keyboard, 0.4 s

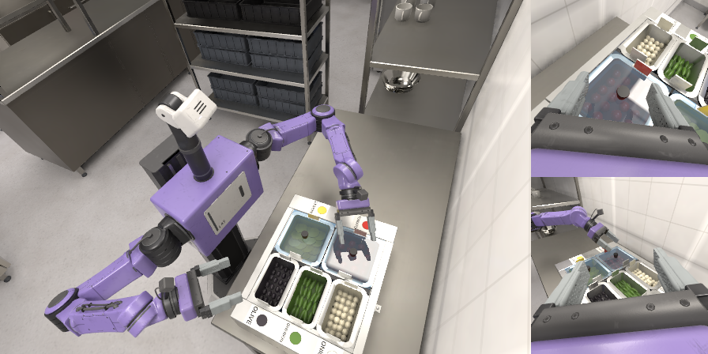R -188 692 261, 91 16 37, 40 -18 -90, 94. L 156 876 438, 3 56 -83, -100 0 -4, 85. Base. Camera 1072, -12 77 63, 99 15 0

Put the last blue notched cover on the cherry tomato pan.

L> d42 r31 w65
